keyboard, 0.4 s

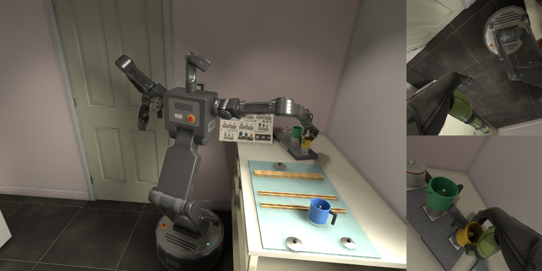R 683 661 1378, -1 100 1, 88 0 47, 47, tips 15 16 124, 24 78 125, 6 78 125, -10 41 57, -22 42 52. L -404 623 1529, -5 30 -95, 14 -94 -30, 96, tips 15 12 123, 21 -106 124, 4 -106 125, -13 -107 122, -28 -104 102. Base. Camera 785, 1 42 91, 100 -2 0

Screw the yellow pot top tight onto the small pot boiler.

R> w1 e34 x15 thumb 0 -1 0 little 0 1 -1
